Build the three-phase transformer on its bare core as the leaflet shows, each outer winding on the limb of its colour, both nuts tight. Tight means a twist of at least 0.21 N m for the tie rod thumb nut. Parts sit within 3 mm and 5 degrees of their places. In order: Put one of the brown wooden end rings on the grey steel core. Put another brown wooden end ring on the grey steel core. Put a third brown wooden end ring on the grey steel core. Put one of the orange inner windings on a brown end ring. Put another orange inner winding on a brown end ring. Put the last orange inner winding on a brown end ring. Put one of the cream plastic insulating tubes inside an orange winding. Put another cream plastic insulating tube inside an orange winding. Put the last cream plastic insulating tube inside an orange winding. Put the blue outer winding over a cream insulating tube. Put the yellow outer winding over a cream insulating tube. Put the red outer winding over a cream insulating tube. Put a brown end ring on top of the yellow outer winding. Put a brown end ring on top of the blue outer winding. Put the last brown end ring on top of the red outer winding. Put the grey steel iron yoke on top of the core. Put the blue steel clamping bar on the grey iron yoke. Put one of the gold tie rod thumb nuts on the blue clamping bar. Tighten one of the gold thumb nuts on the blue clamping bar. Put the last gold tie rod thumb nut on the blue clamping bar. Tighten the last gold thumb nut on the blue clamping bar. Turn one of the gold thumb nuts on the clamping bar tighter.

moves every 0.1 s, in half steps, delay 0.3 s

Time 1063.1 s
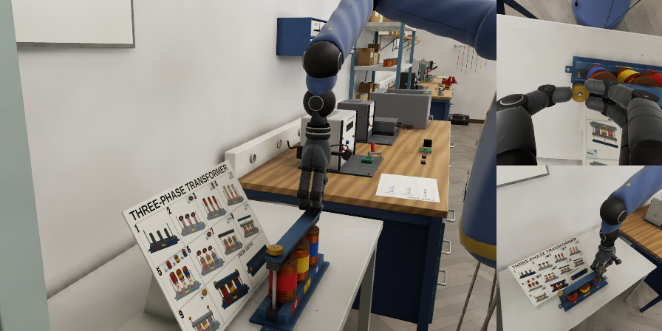C515 R545593516500600499464499407018t500478658i515517661m485521661e591455599

hold
hold
R500498497500500500500
hold
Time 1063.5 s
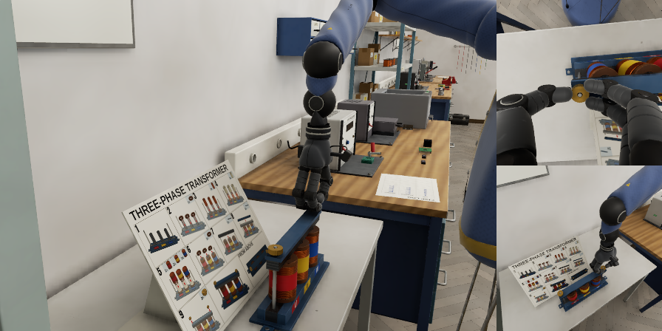C515 R546593516500600500447500415018t500478657i515516660m485521661e590455599

hold
hold
R501498496500500500500t500513495m500481490
hold
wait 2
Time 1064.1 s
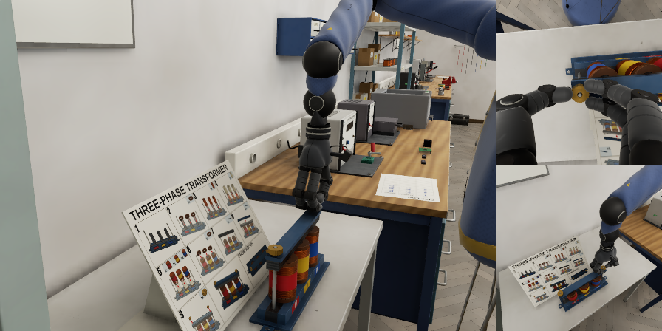C515 R546593516500600500447500415018t500478657i515516660m485521661e590455599

R500498497t500509496i500492494m500487493
R499498499500502500500t500503499i500498498m500496498
R497498500500504500500t500499500i500501500m500501500
Rt500497500i500503500m500502500
Rt500496500i500504500m500504500
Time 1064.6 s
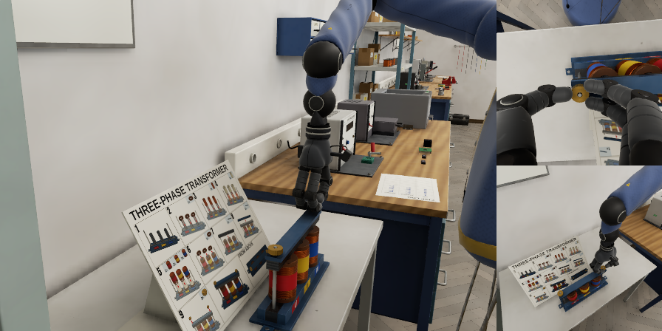C515 R546593516500600500448500415018t500478658i515516660m485521661e590455598

Rt500495500i500506500m500505500
Rt500488502i500517500m500512500
Rt500486508i500523508m500516508
Rt500487509i500516508
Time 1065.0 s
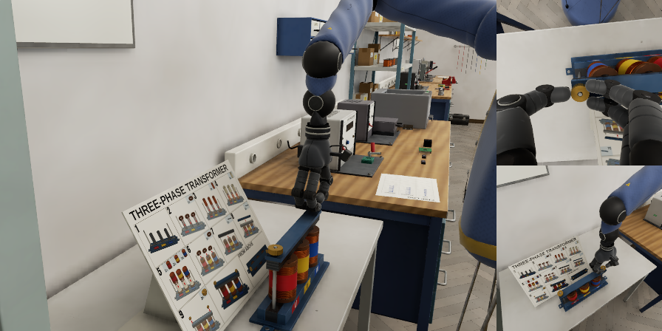C515 R545593516500600500446500416024t500475658i515519660m485524661e590455599

hold
hold
Ri500501502m500503502
Rt500499501m500504502
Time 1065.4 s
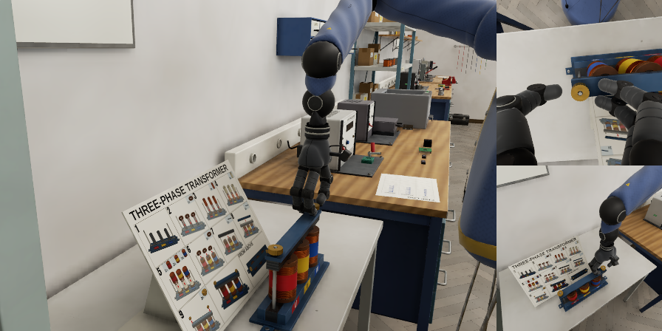C515 R545593516500600500446500416056t500460666i515540667m485538667e590455599

Rt500500499
Rt500500499
Rt500501500m500504502
Rt500500501i500502501
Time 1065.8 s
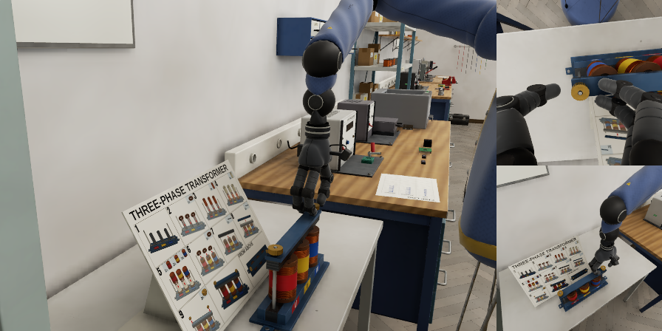C515 R545592516500600499446500416059t500458668i515540669m485539669e591455599

Rm500505501
R500500497
R500488497
R501472496i500502501
R501446496i500501500m500499500
R501428496i500500499m500498500e531450501
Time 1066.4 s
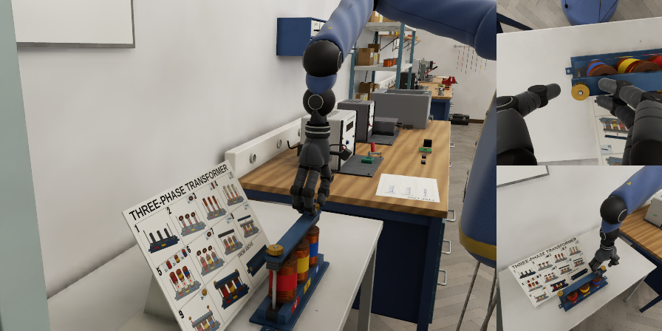C515 R545592516500600499446499416060t500458668i515540669m485542669e591455599

R500416497i500499499m500497499e537442498
R500416497e538444496
R500432497500498500500e532458497
R500452497
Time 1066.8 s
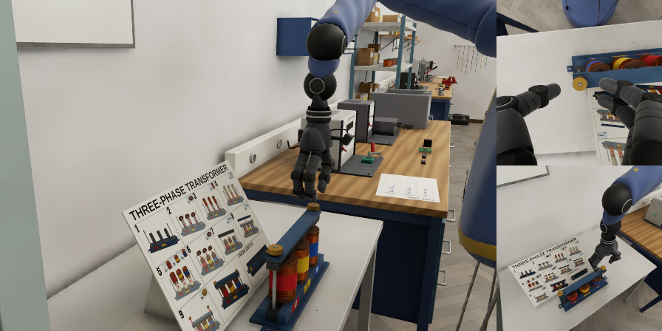C515 R545581516500600500446500416061t500458668i515541669m485542670e594448598

R500474497
hold
hold
hold
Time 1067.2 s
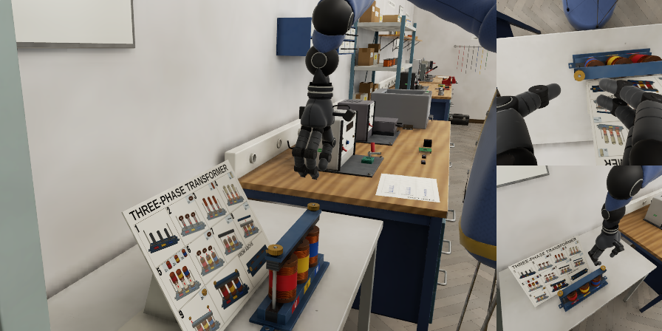C515 R545568516499600500447499415060t500458668i515541669m485541669e601438597

hold
hold
hold
hold
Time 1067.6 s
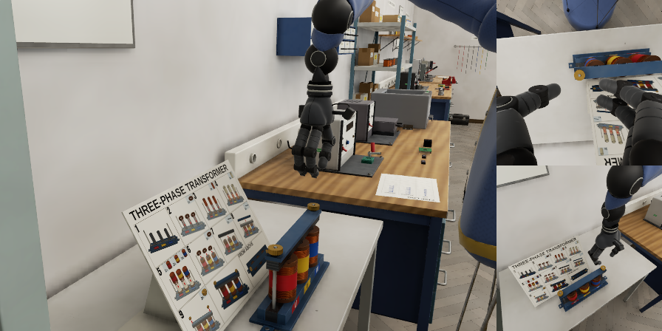C515 R545568516500600500447500415060t500458668i515541669m485541669e601437597

hold
hold
hold
hold
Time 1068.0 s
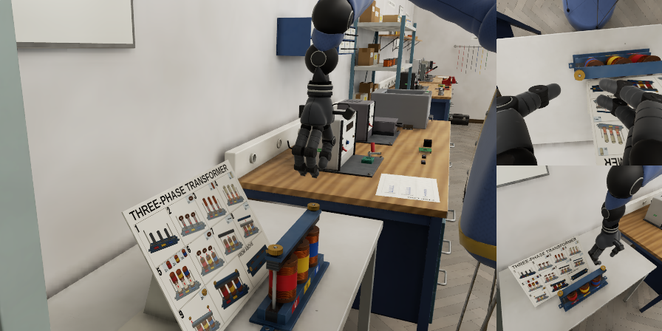C515 R545568516500600500447500415060t500458668i515541669m485541669e601437597

hold
hold
hold
hold
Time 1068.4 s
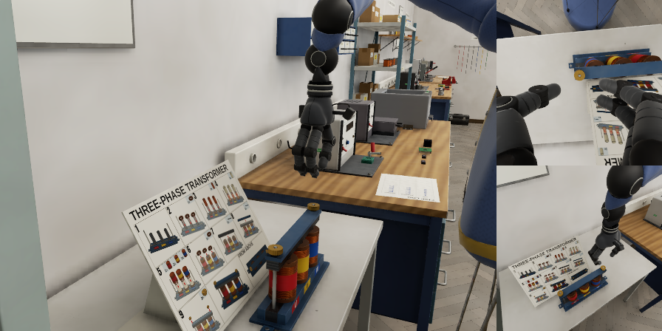C515 R545568516500600500447500415060t500458668i515541669m485541669e601437597

done
